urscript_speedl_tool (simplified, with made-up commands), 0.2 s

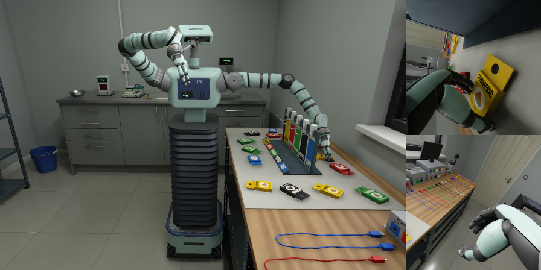R -58 107 937, 34 94 -3, -2 -2 -100, 34, tips 12 16 104, 18 63 105, 3 63 105. L 658 516 1139, 41 89 -19, 39 2 92, 61, tips 13 -1 105, 18 -74 105, 3 -75 105. Base. Camera 538, 0 33 94, 100 0 0

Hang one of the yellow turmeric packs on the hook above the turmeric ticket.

right: speedl(in_tool([0.000, 0.000, 0.000, 0.00, 0.00, 0.00]), a=5)
right: rq_move(146)
right: set_thumb([0.000, 0.000, 0.000])
right: set_index([0.000, 0.000, 0.000])
right: set_middle([0.000, 0.000, 0.000])
left: speedl(in_tool([0.003, -0.001, 0.005, 0.00, 0.00, 0.00]), a=5)
left: rq_move(84)
left: set_thumb([0.000, -0.005, 0.000])
left: set_index([0.000, 0.014, 0.000])
left: set_middle([0.000, 0.014, 0.000])
set_base([0.000, 0.000, 0.00])
